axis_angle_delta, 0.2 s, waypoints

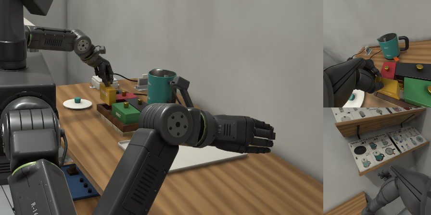R 451 -322 348, 57 69 -45, 80 -58 13, 81, tips 13 -10 103, 18 89 104, 3 90 105, -11 90 102, -24 88 86. L 415 671 138, 24 -19 -95, -61 -79 0, 10, tips 12 -29 105, 18 -53 105, 2 -52 103, -8 -34 56, -18 -33 50. Base. Camera -1 -1164 724, 30 89 -34, 95 -31 5

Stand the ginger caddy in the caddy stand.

right position: 0.0 0.0 0.0; rotation: 0.48 -0.87 -0.10 0.1
left position: 0.1 -0.2 -1.2; rotation: 0.97 0.03 0.24 0.2; gripper: 0.0; thumb: 0.1 -1.2 -0.4; index: 0.0 0.5 -0.1; middle: 0.1 0.6 -0.3; ring: 0.0 0.0 0.0; little: 0.0 0.0 0.0
base: 0.0 0.0 0.0
